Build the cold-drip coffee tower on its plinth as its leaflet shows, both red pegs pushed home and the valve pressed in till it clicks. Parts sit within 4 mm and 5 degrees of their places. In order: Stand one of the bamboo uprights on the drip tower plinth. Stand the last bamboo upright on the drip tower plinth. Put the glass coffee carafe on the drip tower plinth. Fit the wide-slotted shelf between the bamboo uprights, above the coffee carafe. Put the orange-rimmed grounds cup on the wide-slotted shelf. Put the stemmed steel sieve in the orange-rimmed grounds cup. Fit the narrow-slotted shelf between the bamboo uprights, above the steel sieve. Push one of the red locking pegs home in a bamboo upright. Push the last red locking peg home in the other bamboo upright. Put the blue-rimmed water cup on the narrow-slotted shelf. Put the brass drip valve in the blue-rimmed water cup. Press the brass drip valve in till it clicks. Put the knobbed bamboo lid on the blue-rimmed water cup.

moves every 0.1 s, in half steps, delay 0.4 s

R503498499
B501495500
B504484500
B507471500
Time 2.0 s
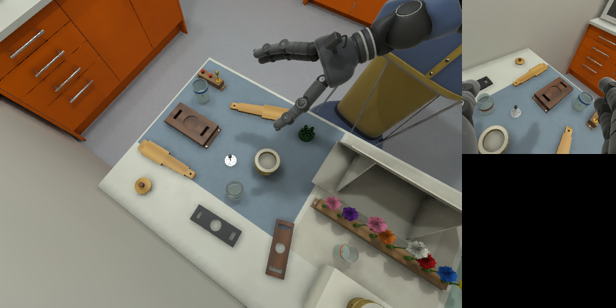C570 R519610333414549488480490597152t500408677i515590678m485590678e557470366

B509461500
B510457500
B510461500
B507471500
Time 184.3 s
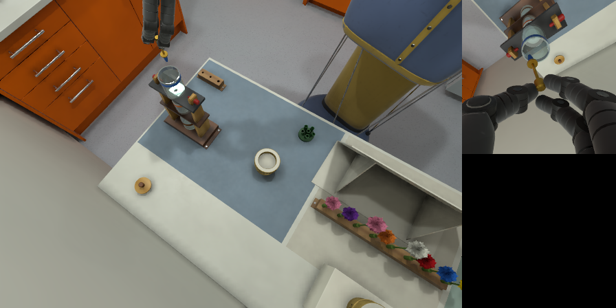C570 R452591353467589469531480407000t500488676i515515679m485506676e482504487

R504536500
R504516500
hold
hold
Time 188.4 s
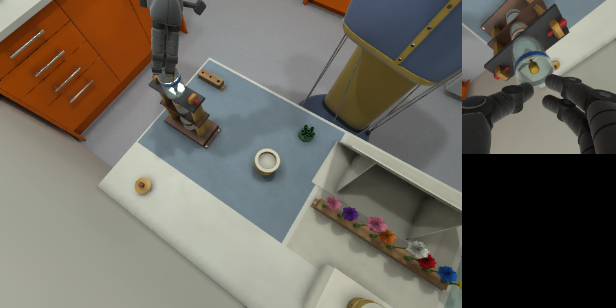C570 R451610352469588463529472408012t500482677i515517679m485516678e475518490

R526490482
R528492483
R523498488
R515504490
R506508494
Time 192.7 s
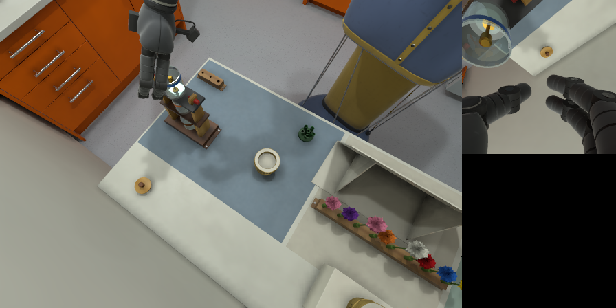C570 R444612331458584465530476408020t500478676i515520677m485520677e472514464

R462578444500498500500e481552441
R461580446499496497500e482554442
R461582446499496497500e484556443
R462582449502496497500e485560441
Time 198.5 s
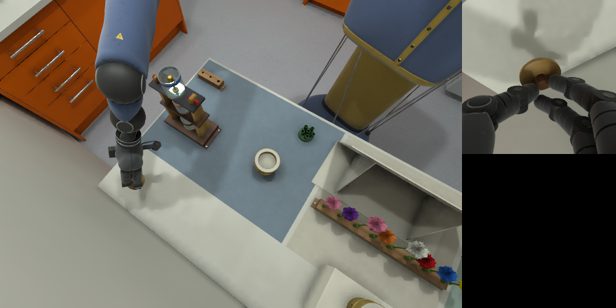C570 R413664295464587466542482411002t500489676i515521678m485504677e463544424

R537408557507484513500t500508496i500490497m500496498e509448565
R541412562508488511500t500509496i500489496e511452570
R542416567506490510500m500496498e513456571
R544420568e514462572
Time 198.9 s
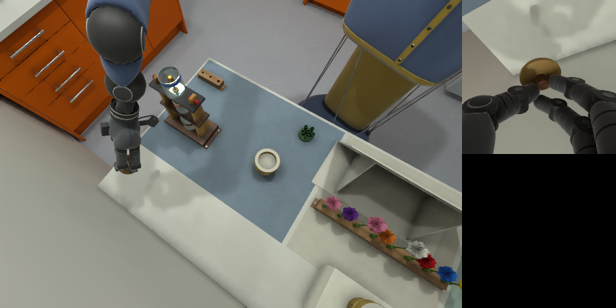C570 R417643304458584465554491416000t500490676i515521678m485503677e464534438

R546420569503498502500e514466577
R549426571501502498500e515472575
R552428575500506496500e515476575
R553436578499510490500e515484575
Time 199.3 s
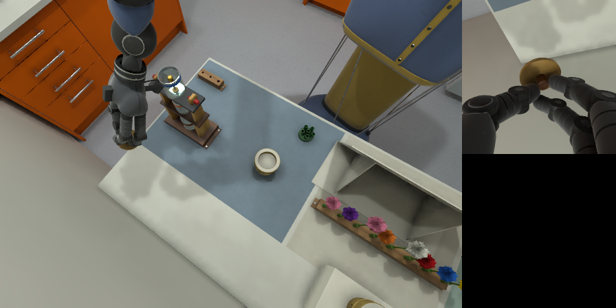C570 R425625317455581463562499421000t500490676i515521678m485503676e467523454

R556440580497516485500e517488576
R557450578495522481500e516494573
R555462574492526477500e514500565
R546484560495528476500
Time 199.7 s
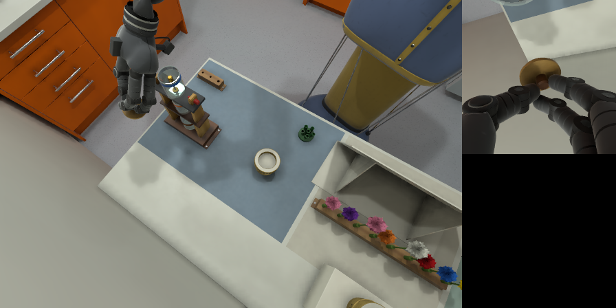C570 R436610332455582464560498420000t500490676i515521678m485503676e471518471

R536504546497526477500
R522520526498520483500
R512524511497514489500
R507516504t500507497i500490497m500497499
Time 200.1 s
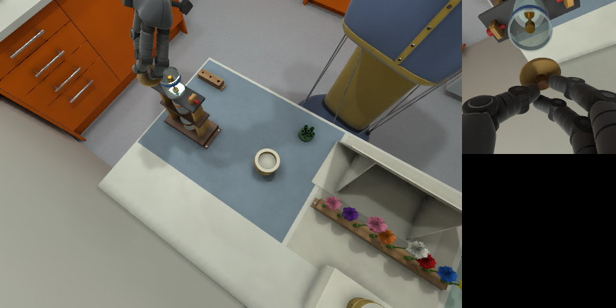C570 R447601348460585465546486412000t500490676i515521678m485503676e475517484

R505504503501502498500t500504499i500493498m500499500
Rt500503499m500500501
hold
R503500499i500494498
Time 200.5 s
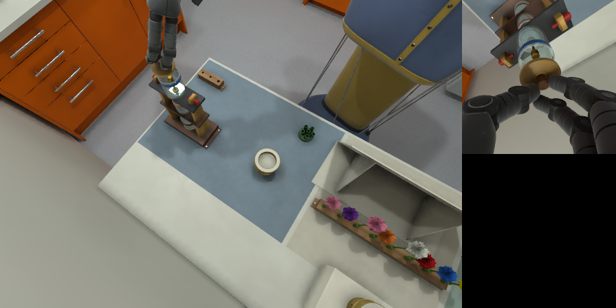C570 R451605353465588468532479408000t500490676i515521678m485503676e474519487

R503508499499500497500
R504514500497500496500
R504518500
R504518500498500499500e497514510
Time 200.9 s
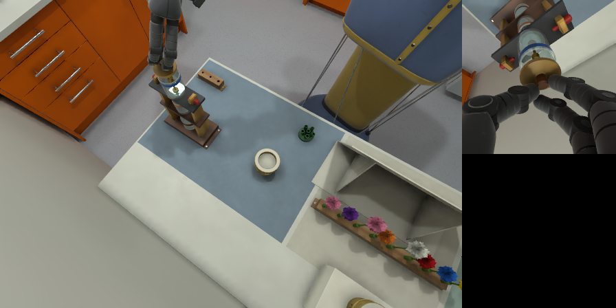C570 R451605353465588468532479408001t500489676i515521678m485503677e474519486

R503514499
R503508499
R503504499
hold
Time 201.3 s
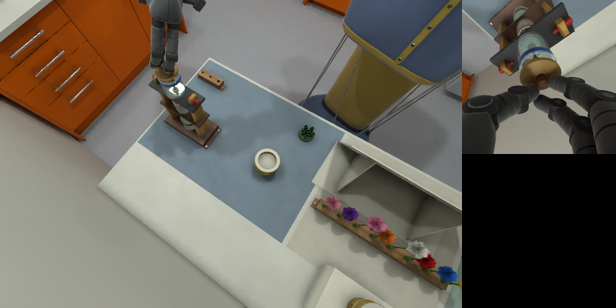C570 R451609353467588467532478408001t500489676i515521678m485503677e473522487

hold
Rt500503499i500495499
R505496496t500501500i500498500
R506494494t500499500i500501500m500501500
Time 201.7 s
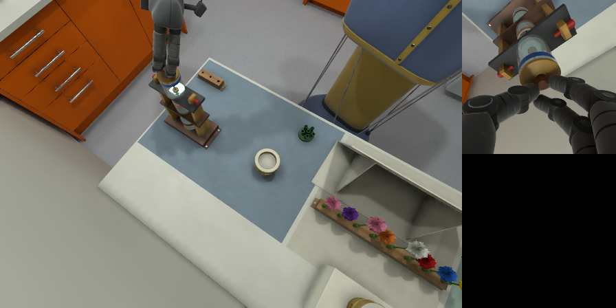C570 R451611353467588467532478408001t500489676i515521678m485503677e473522487

R507494492t500498500i500502500m500503500
R507492492t500497500i500503500m500504500
R506490494t500496500i500505500m500505500
R505488496t500491500i500505500m500514501
R503488499i500502499m500513501
